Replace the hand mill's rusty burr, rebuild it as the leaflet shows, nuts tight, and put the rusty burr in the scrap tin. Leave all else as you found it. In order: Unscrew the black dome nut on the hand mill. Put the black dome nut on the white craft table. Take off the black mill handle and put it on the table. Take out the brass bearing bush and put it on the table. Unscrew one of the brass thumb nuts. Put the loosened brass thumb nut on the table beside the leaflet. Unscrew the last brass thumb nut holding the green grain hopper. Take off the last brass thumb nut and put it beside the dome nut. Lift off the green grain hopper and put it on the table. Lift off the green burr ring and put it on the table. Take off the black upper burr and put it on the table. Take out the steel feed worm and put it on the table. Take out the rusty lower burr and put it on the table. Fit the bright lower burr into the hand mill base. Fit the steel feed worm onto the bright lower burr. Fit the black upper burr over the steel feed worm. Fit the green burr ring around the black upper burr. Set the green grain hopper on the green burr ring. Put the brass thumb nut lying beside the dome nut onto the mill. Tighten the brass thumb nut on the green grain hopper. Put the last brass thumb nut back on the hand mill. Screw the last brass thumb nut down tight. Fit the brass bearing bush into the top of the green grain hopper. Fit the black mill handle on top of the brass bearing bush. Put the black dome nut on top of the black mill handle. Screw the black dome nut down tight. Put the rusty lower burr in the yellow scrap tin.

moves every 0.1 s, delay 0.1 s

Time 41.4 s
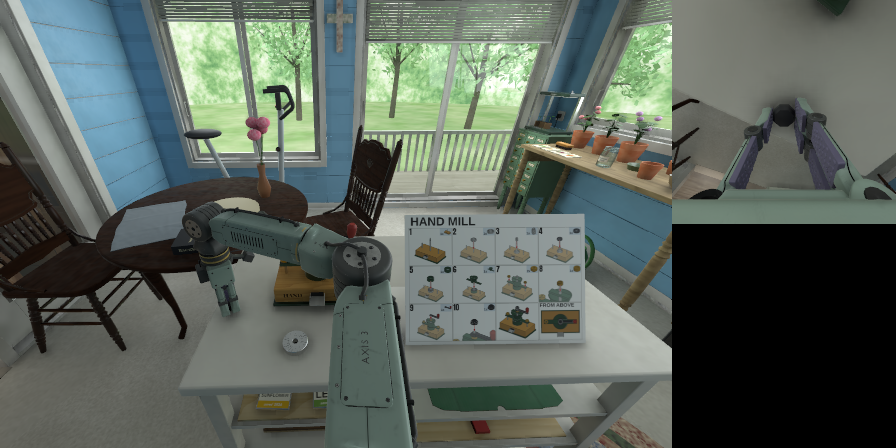C529 R429630376499600500552500415027e510571335

hold
hold
hold
R500500500500500500515
hold
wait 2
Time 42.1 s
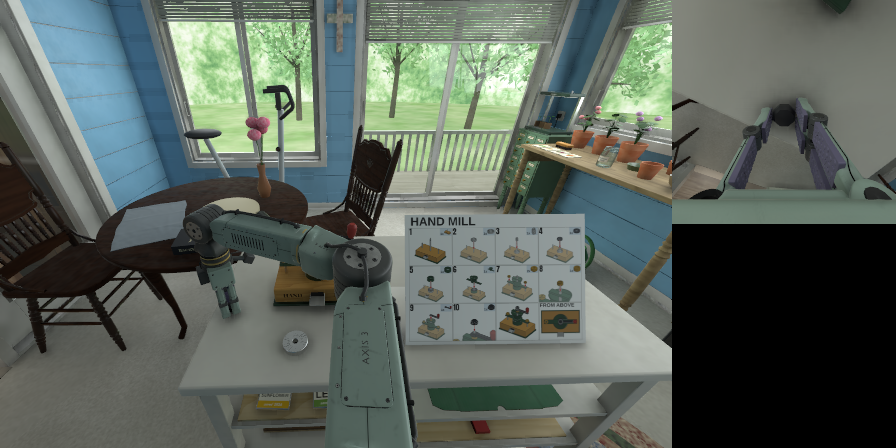C529 R429631376499600500552500415032e511571336

hold
hold
R500493500
R500480500
R505467502500502500500
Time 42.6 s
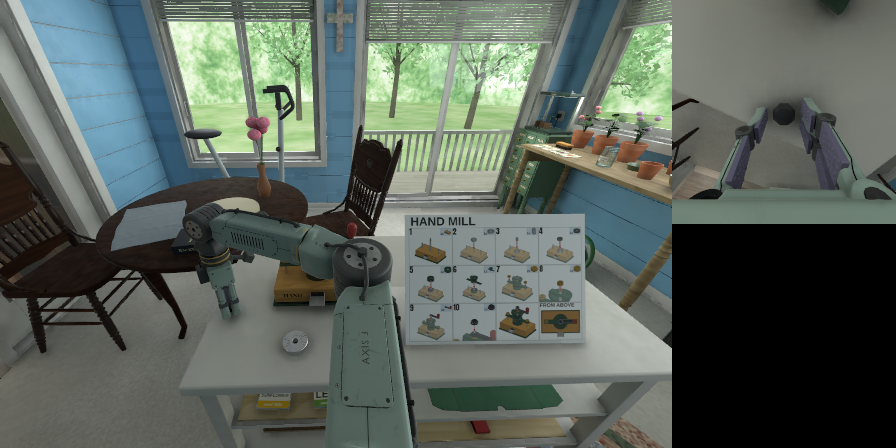C529 R429629376499600500552500415042e511571335

R515460506500505500500e509479495
R527458510500509501500e518477493
R537455513499511502500e524476491
R542455515499512502500
R545457516499512501500
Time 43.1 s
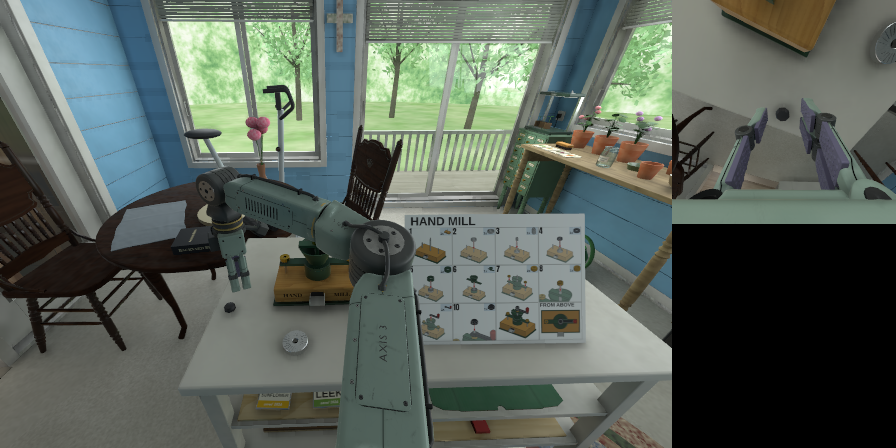C529 R441608380497600499541501409042e517561333

R546460516499511501500
R548460518499512502500e521483489
R549463518499512502500e518483489
R550464518499511501500e514483489
R550467518499511501500
